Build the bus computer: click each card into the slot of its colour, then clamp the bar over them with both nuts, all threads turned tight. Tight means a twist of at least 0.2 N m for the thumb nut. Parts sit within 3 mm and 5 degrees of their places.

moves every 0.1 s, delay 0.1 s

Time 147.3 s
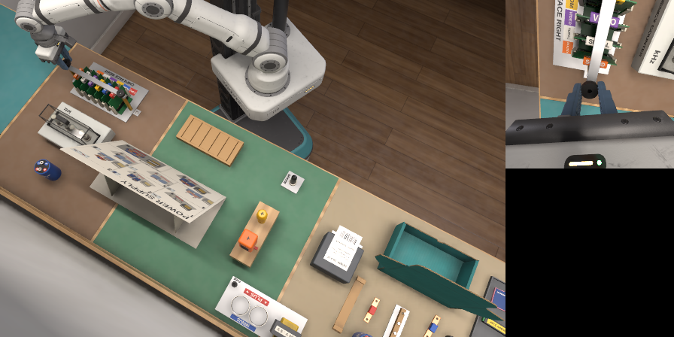C572 R343788435499600499478499403024e435710437

R500496500
hold
hold
R500499500
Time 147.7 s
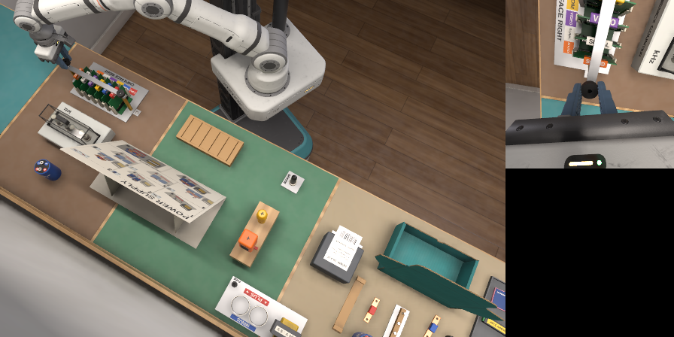C572 R343787435500600500478500403024e435710436

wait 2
R500500500
R500502499
R499504498
R499507497
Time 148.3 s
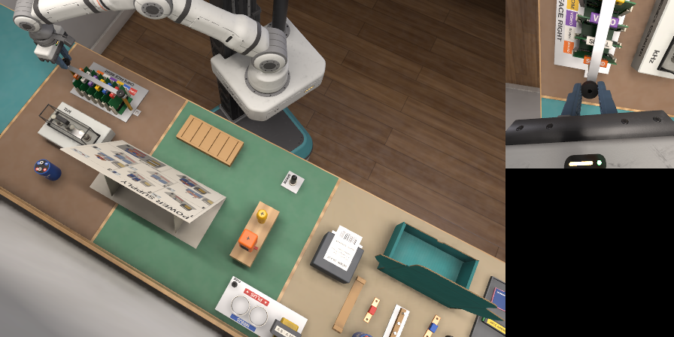C572 R343787435500600500478500403024e435710436

R500508498
R501507499
R500504500
hold
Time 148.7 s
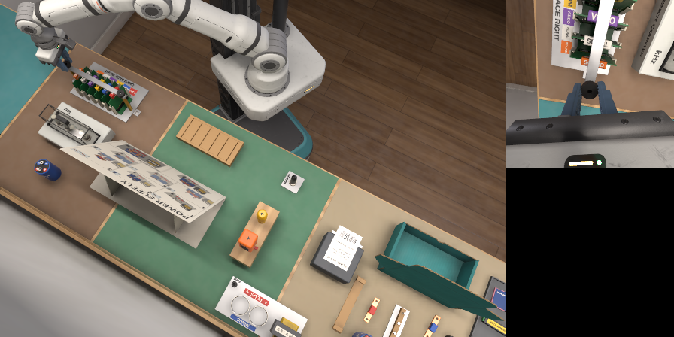C572 R343790434500600500478500403024e434711436

hold
R501502500499525500505
R501502500499550499500
R501502500499564499500
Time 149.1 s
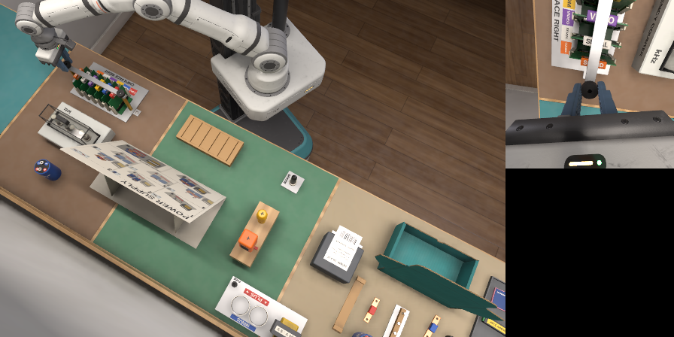C572 R343790434499600500468500405024e434711436

R501502499499565499500
R500502499499566500500
R500502499499566500500
R500502499499566500500
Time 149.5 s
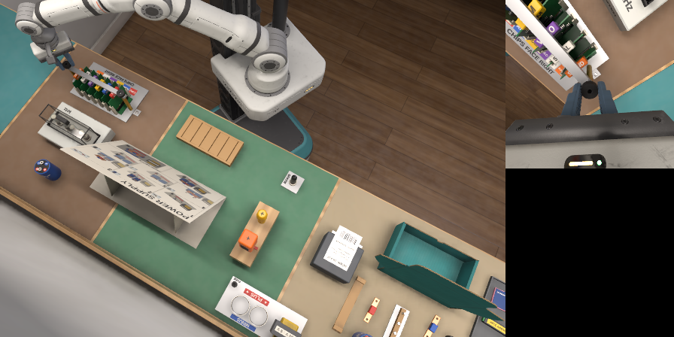C572 R343790434500600501407500464024e434711436

R500502499499566500500
R500502499498566500500
R499502499498566500500
R499502499499566500500
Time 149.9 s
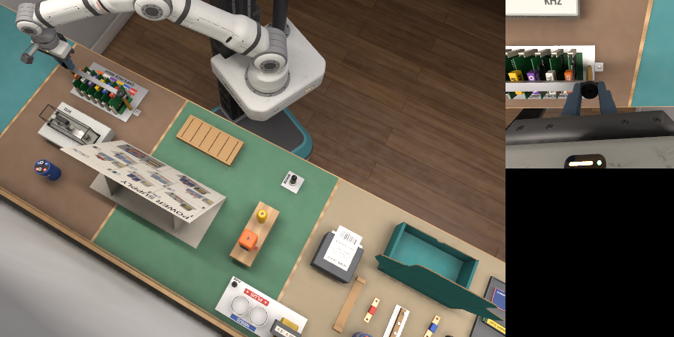C572 R343790434500600501414499551024e434711436

R499502500499566499500
R499502500499566500500
R499502500499566500500
R499502500499566500500
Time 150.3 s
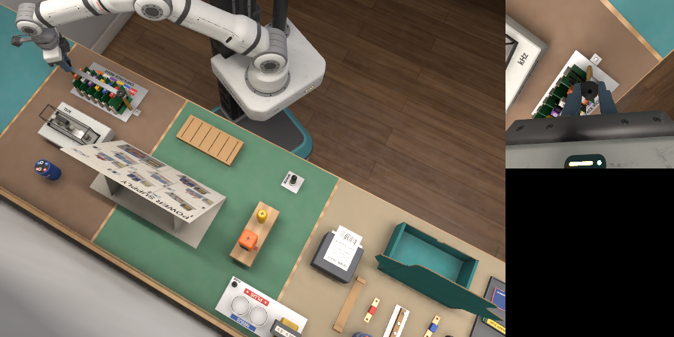C572 R343790434500600501486499599024e434711436

R499502500499566500500
R499502501499566500500
R499502501499566500500
R499502501499566500500
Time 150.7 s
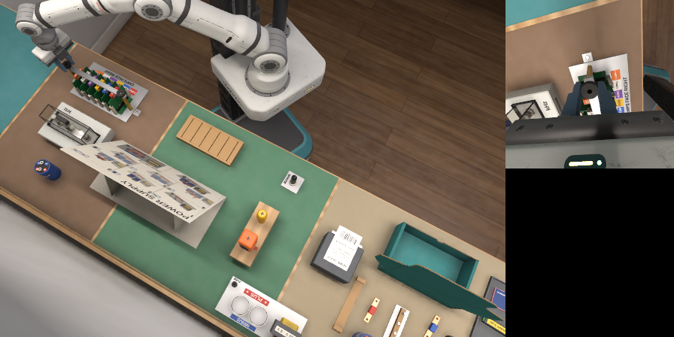C572 R343790434500600501569499573024e434711436

R499502501499566500500
R500502501499566500500
R500502501499566500500
R500502501499566500500
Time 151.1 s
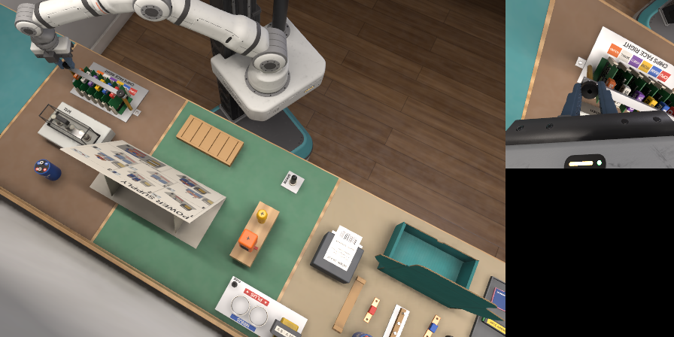C572 R343790434500600501600500491024e434711436

R500502501499566500500
R500502501499566500500
R501502501499562500500
R501502501499542499500
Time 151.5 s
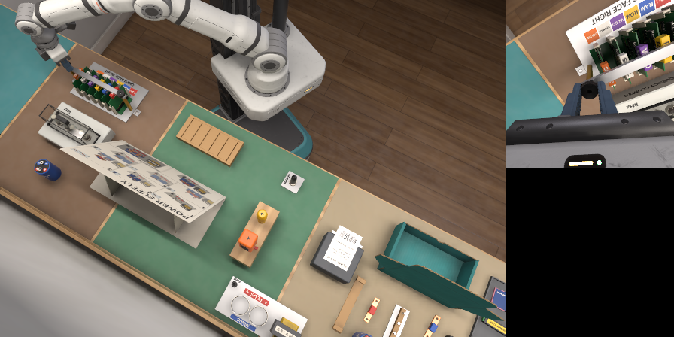C572 R343790434500600500555500417024e434711436

hold
R501502500500504499500
hold
hold
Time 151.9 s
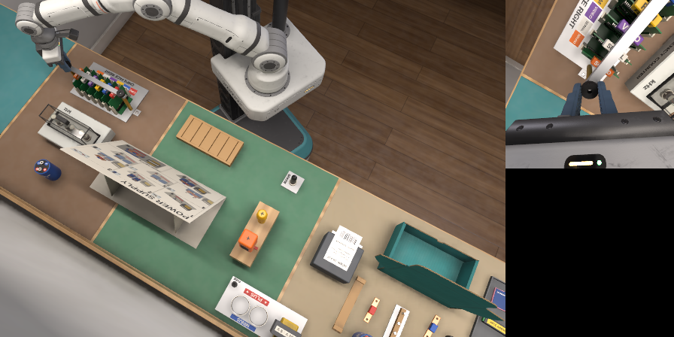C572 R343790434500600500522500402024e434711436

hold
R501502500500475500510
R501502500500450500507
R501502500500436500500
R501502501501435500500
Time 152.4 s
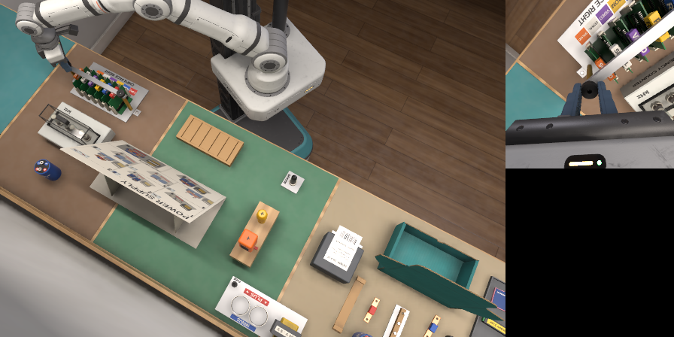C572 R343790434500600500551500414025e434711436

R500499501501435500500
R500498500500434500500
R500498499500434500500
R500498500500435501500
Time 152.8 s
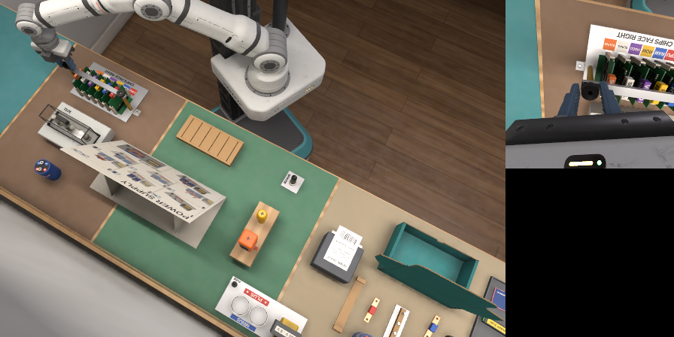C572 R343790434500600500599500486031e434711436

R500498500501435501500
R500498500501435500500
R500499500501435500500
R500500500500435500500
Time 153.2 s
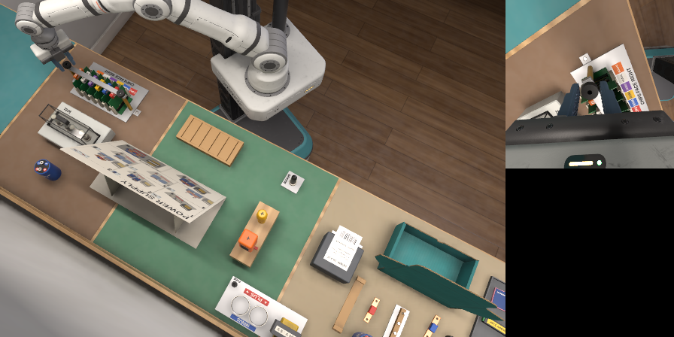C572 R343790434500600501573500569031e434711436

R500500500500435500500
R500500500500435500500
R500500500500434501500
R500500500500434501500
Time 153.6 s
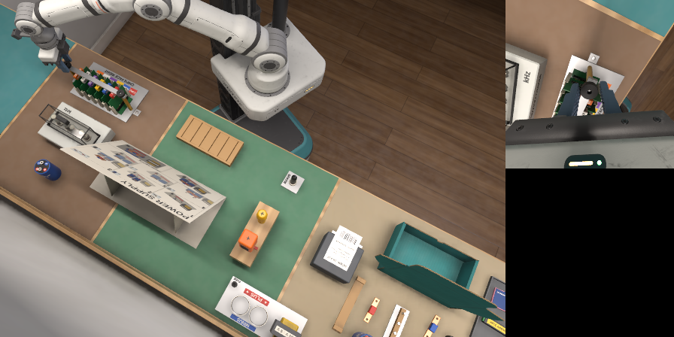C572 R343790434500600500492500600031e434711436

R501499500501435501500
R501500499501435501500
R500500499501435500500
R500500500501435500500
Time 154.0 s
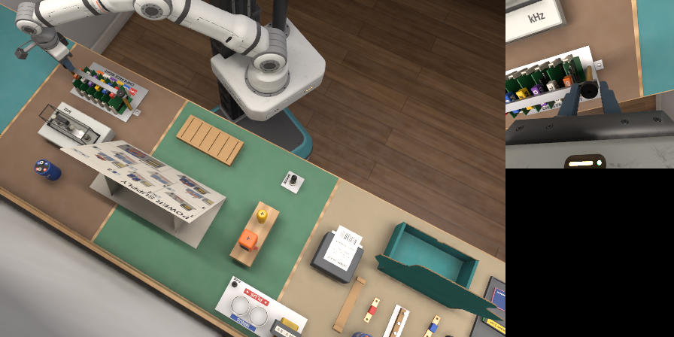C572 R343790434500600500417500555031e434710436

R500500500501435500500
R501499500500435501500
R500499500500435501500
R500500500500434500500
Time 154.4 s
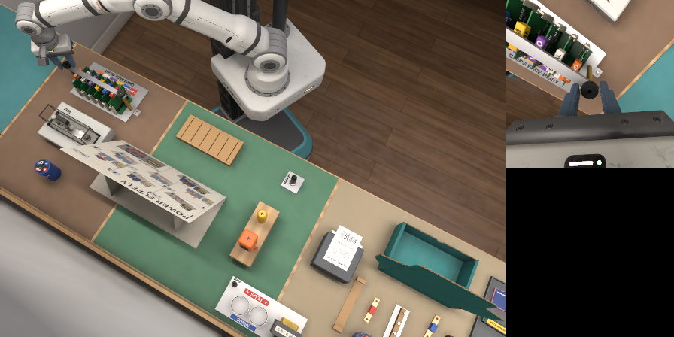C572 R343789434500600500405500470031e434711436

R500500500501434500500
R500500500500443501489
R500499500500485501500
R500500500500531500500
